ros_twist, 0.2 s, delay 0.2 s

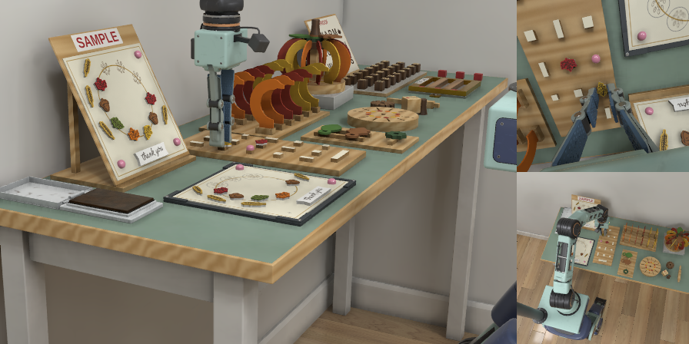R 600 -59 42, 0 0 -100, -8 100 0, 19. Base. Camera -104 1221 401, 42 -86 -28, -90 -45 2

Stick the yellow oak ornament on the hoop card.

twist: {linear: {x: -0.033, y: 0.025, z: 0.044}, angular: {x: 0.00, y: 0.00, z: -0.11}}
gripper: {position: 0.014}
cmd_vel: {linear: {x: 0.000, y: 0.000}, angular: {z: 0.00}}
